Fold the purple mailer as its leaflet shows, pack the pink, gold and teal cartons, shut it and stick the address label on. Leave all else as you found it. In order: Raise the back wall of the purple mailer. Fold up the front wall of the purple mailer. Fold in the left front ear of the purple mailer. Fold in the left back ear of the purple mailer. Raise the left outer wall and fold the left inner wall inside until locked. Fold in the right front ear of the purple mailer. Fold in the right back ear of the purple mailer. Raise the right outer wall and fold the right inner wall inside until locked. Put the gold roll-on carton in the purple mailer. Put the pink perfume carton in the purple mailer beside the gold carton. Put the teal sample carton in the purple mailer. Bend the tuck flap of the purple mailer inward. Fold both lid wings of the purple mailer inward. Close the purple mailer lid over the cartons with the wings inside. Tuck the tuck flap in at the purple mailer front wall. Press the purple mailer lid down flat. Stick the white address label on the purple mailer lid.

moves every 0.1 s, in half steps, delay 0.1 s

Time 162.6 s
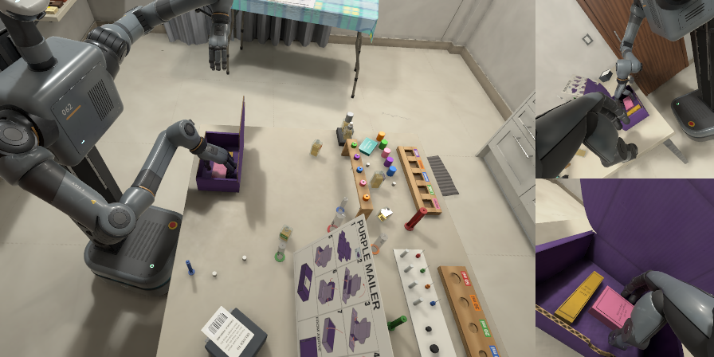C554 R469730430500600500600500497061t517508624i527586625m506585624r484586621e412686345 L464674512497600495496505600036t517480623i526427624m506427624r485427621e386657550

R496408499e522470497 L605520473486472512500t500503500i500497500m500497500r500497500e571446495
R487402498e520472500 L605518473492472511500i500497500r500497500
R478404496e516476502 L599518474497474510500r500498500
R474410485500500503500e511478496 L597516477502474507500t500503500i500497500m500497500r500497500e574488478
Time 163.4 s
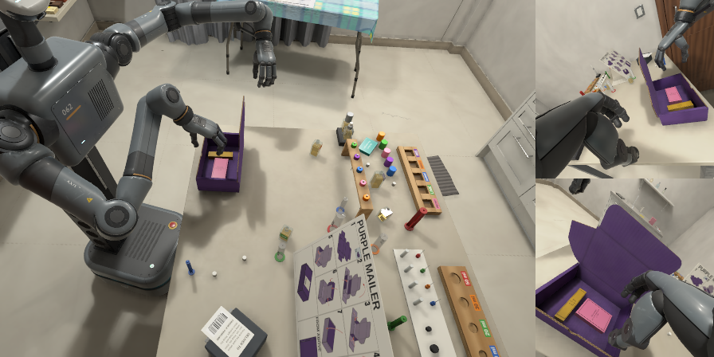C554 R462693425496600501600504498061t517508624i527586625m506585624r484586621e418676342 L505682500486598484458508590047t517485623i526421624m506421624r485421621e418649542

R488426412503496512500e482404410 L606518462518468493500t500501500i500499500m500500501r500499500
R490426410503496510500e466420412 L605518463520468487500t500505501i500496500m500496501r500496500
R490424410505494506500e454452428 L603518465522468484500t500501500i500500501m500500501r500500499
R490426413505492504500 L598518468523468480500t500504500i500496500m500496500r500496500
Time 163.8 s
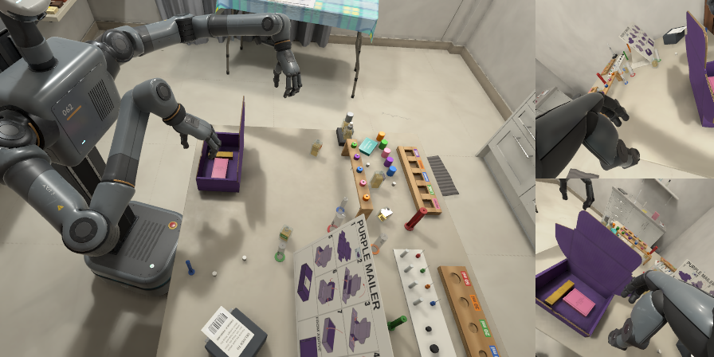C554 R460679409489599503599511500061t517508624i527586625m506585624r484586621e414659324 L525686494490599492441500581052t517487623i527419625m506419625r484419621e433653531

R491428411503490500500 L591516468522470477500t500500499i500500499m500500499r500499500
R490428410502488497500 L572514474517476480500t500503500i500497499m500496499r500496500
R488426412502486494500 L550508480512484484500
R487426413499484492500 L527504490506490489500
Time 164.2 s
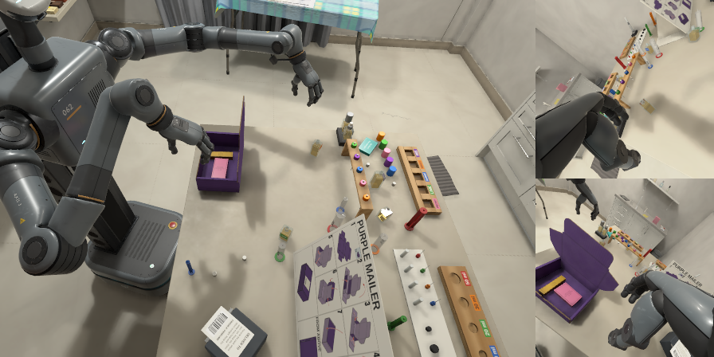C554 R457663390488599505599511507061t517508624i527586625m506585624r484586621e401655311 L546690487503600507425498566057t517490623i527417624m506417625r484416621e443655521

R488426416496484489500 L510502497502496494500
R489432422494484491500
R491440431494486491500e454472475
R493456445496488492500e454468478 L501498498
